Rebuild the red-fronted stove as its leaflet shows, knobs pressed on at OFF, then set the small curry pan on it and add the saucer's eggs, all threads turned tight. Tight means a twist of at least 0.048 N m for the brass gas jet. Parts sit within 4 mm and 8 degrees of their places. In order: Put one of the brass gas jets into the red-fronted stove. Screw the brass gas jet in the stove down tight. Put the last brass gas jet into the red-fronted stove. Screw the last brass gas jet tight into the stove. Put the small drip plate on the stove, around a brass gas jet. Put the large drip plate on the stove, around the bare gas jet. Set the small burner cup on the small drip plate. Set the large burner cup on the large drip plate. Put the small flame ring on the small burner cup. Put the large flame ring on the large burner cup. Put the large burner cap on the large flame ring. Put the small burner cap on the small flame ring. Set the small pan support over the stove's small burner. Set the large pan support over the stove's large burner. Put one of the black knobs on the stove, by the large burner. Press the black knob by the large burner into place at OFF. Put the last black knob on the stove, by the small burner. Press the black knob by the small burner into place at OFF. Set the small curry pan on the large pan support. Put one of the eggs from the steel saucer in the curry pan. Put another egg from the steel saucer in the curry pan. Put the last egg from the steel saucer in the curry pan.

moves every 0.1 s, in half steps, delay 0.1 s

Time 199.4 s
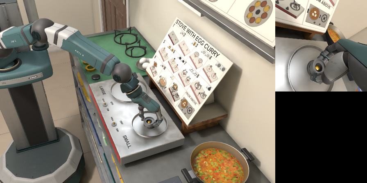C539 R514697446500600500589500455040t513519625i521573625m505574625e410622495

hold
Rt500507499i500496499m500497499
Rt499500500i500499500m500500501
Rt499498500i500502500m500502500
Rt499496500i500504500m500504500
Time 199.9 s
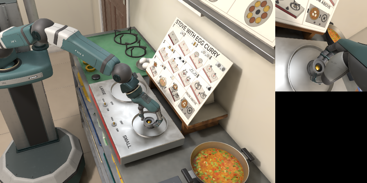C539 R514697446500600500589500455042t514517624i521574625m505575626e410622495

Rt500493500i500509500m500508499
Rt501494500
Rt501497500i500504500m500504500
hold
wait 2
R500480500
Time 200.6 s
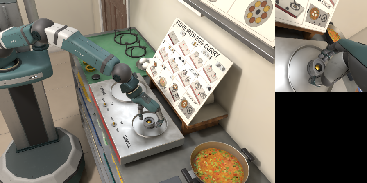C539 R514697446500600500589500455057t514511624i521582625m504583625e410622495

R497460503t501500500
R492452515
R484462533500498500500t500495500i500505500m500505500
R471474561500494500500t500493500i500507500m500507500
R460482584500490500500
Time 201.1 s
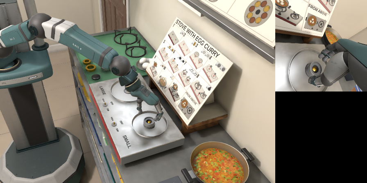C539 R512689449500600500590500455058t515510624i521583625m504584625e407616497

R453488598500488500500
R452494602501488501500
R453500604501488501500
R453502604501486501500
R453504604501486501500
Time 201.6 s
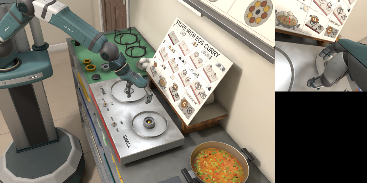C539 R501687473501600500593499464070t515504624i521589625m504590625e397598508

R453506604501486501500
R453508604501484501500
R453508604501484501500
R455510605501482501500
R453512606501482501500
